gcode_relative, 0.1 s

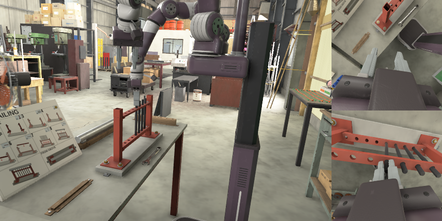R 402 70 260, -2 0 -100, 35 -94 0, 11. L 297 402 472, 18 -30 -94, -85 -52 1, 42. Base. Camera -86 1177 527, 28 -93 -24, -95 -30 5

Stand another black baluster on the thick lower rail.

T1 G91 G1 X0.0 Y0.5 Z-1.9 A0.0 B0.0 C0.0 S0.1
